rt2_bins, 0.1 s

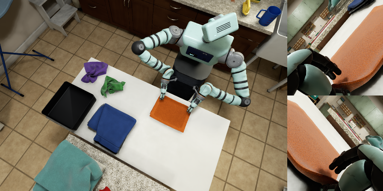R 484 -116 832, 34 5 -94, 93 16 34, 32, tips 13 18 105, 19 61 106, 4 64 106. L 487 111 833, 33 -6 -94, -93 16 -34, 30, tips 13 -18 105, 18 -60 106, 3 -61 106. Base. Camera 972 -49 2014, -34 -16 -93, -45 89 1

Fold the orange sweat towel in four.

0 128 128 129 128 128 128 91 128 130 128 128 127 128 128 127 128 127 128 130 128 128 128 90 128 126 129 128 130 129 128 129 129 128 128 128
